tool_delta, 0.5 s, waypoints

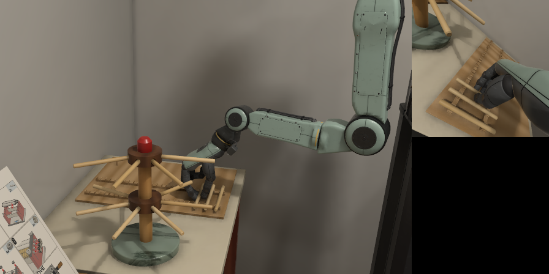R 4 684 1290, 8 100 -2, -98 8 17, 5, tips 20 45 148, 31 68 150, 8 68 149, -13 49 76. Camera 712, 1 36 93, 100 -3 0

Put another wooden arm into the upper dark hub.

R500500482500500500495t502518494i498492497m499492497r500501494
